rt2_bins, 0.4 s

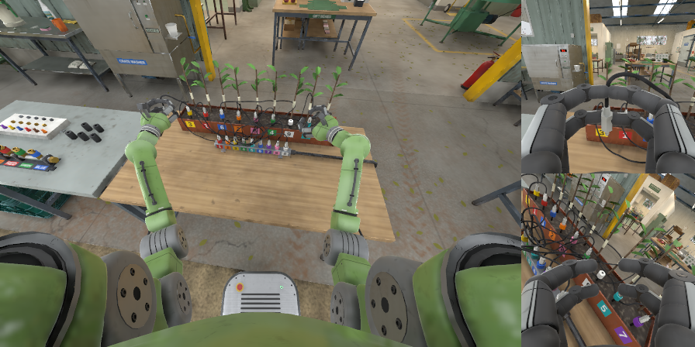R 707 -190 1064, 88 43 -22, 47 -69 55, 24, tips 18 -20 131, 18 20 130, -18 20 131, -18 -20 131. L 733 385 1111, 100 -1 5, -1 -100 -2, 0, tips 19 5 129, 18 -5 130, -18 -12 130, -18 10 127. Base. Head 0 55. Camera 106 1 1520, 57 0 -82, 0 -100 0

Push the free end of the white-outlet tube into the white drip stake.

0 131 96 120 49 126 132 207 128 128 128 128 128 128 128 128 128 128 128 128 122 133 130 128 127 131 255 128 128 128 128 128 128 128 128 128 128 128 128 128 128 128 128 128
